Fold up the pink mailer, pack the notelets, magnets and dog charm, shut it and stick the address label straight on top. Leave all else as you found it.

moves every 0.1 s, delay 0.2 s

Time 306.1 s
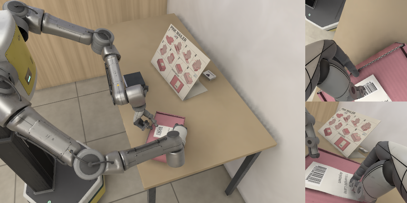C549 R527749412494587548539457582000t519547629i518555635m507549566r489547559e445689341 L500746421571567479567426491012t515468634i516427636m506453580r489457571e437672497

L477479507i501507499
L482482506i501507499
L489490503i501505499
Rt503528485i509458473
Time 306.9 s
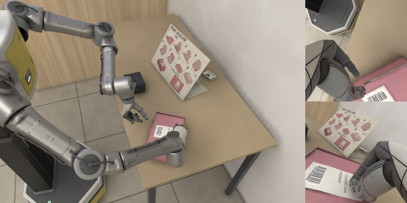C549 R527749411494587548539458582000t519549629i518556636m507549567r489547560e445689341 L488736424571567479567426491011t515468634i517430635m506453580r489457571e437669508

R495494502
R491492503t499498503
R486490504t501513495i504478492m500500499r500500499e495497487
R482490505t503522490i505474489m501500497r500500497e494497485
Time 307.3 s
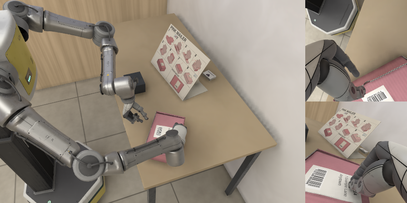C549 R526748412494588548539458582000t518546634i518559637m506547580r489543571e444688340 L489737424571567479567426492011t515468634i517430635m506453580r489457571e437669508

R480493505t503522490m501500496r500500497e493499487
R485499504t502520491i504479491m500500497r500500497
R493505502t505526488i505474487m500500497r500500497
R497510501t504521490i504478490m500500497r500500497
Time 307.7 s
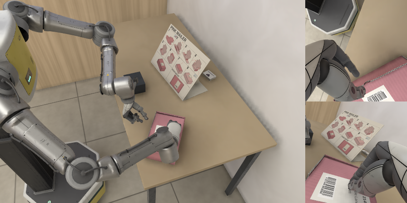C549 R519745414494588548539458582000t518545634i518555635m507547576r489544569e440687332 L488736424571567479567426491011t515468634i517430635m506453580r489457571e437669508

R498510501t504519491i504480491m500500497r500500497
R498508501t503513493i503485493m500500497r500501497
R497508501t501503498i502494498m500500497r500501497
R498508502t500498500i500497499m500500497r500501497
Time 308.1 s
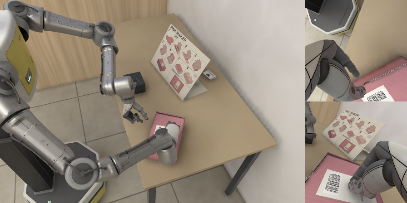C549 R519749414494587548539458582000t518547633i519557636m507547572r489544564e439689333 L488736424571567479567426491011t515468634i517430635m506453580r489457571e437669508

R498506503t501503498i499490496m500501498r500501499
R497502503t504518490i504473486m500501501
R495497503t507531480i508460474m500501501
R491492504t506530481i508463476m500501498r500501498
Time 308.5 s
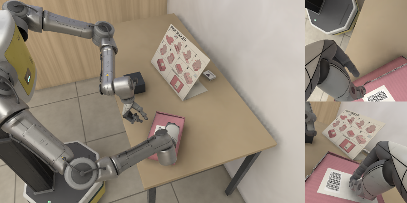C549 R518749414494588548539458582000t518548631i519557636m507548570r489545562e439690333 L488737424571567479567426491011t515468634i517430635m506453580r489457571e437669508

R486487504t505522487i507472484r500501497
R481487505t503514492i505480490m500500497
R479492505t501505496i503489495m500501497r500501498
R485500504t500497500i502498500r500501498
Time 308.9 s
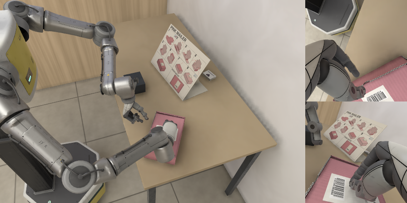C549 R515746415494588548539458582000t518548630i518556635m507549568r489546560e437689329 L489737424571567479567426492011t515468634i517430635m506453580r489457571e437669508

R492507503t499494501i501502502r500501500e500503502
R497510503m500499503r500499503
R498510502t501504499i501494498m500498506r500498505
R497509501t505522491i505475487
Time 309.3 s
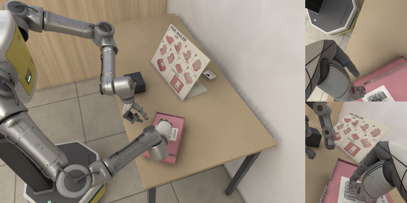C549 R509747416494588548539458582000t518543630i519558636m507550566r489547559e435688326 L489737424571567479567426491011t515468634i517430635m506453580r489457571e437669508

R497507500t508534481i508463475m500500502
R498506501t506529483i508467478m500501498r500501498
Rt506530483i509464477m500500497
Rt507532482i510462475m500500497r500501497 L500500501
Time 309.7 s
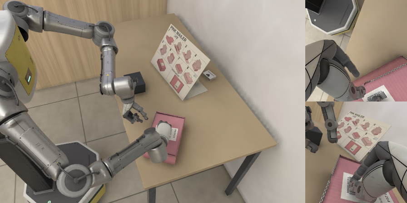C549 R509750416494587548539457582000t519548629i518556635m507548570r489545562e434691327 L488736424571567479567426491011t515468634i517430635m506453580r489457571e437669508

Ri510461475
R498503501t506529485i508463478 L500498501t499503500i499498500
R499497502t504518492i506474487m500500502r500499503 L500493501t499506500i499494500
R498490501t498488503i501504499m500499504r500498505 L500487502t499509500i500491500
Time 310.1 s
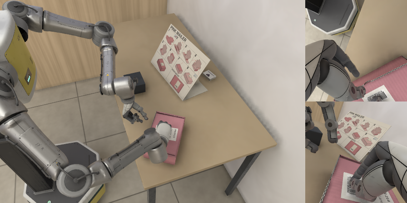C549 R509750416494587548539457582000t519550629i518557635m507548568r489546560e434691327 L488736424571567479567426491011t515469634i517429635m506453580r489457571e437669508

R493481494t495468504i499527500m500499510r500496508 L499483508t498511500i500489500
R485477485t494466503i498530500m500499506r500497508 L498482515t499510500i500490500
R478478476i498524501r500500506 L499485525
R475480470i499508500m500500504e481484469 L500488534
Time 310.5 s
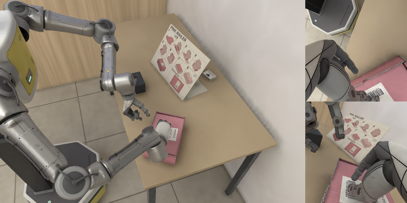C549 R508745414494588548539458582013t515531633i517572636m507547575r489543567e434688324 L489731427571567479567426492027t514479634i517419635m506453580r489457571e437666510

R474481469t500498500e480482470 L501490539
R474482469e478483472 L502491538
R473482469i500499500e476483473 L502492533
R474482469e476483475 L501493525
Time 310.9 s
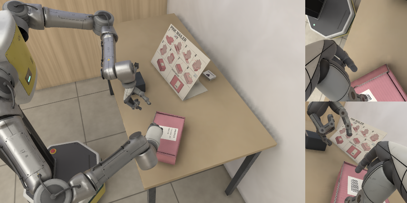C549 R497737401494588548539458582036t513515633i516587636m507547580r489544571e425680309 L490726441571567479567426492034t513484634i516414635m506453580r489457571e435662522

R478484473t500501501e480485481 L500496514
R482487479 L499498505
R490493488
hold
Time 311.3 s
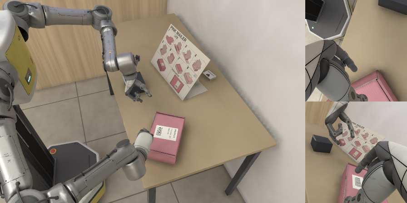C549 R487730389495588548539458582035t513516634i516586636m507547580r489544571e414672298 L490724450571567478567426491034t513484634i516414635m506453580r489457571e433660531

R499499501
hold
hold
hold
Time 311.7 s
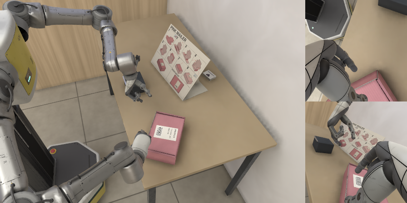C549 R486729387494588548539458582034t513516634i516586636m507547580r489544571e411670296 L491724450571567479567426491034t513484634i516414635m506453580r489457571e432660531

L498499500
L498499500
hold
hold
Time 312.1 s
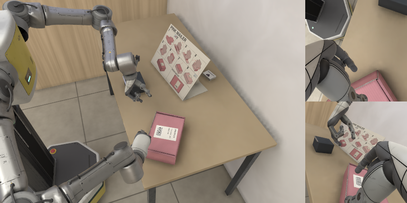C549 R485729387494588548539458582034t513516634i516586636m507547580r489544571e411670296 L490724450571567479567426491034t513484634i516414635m506453580r489457571e433660531

R499499501
hold
hold
hold
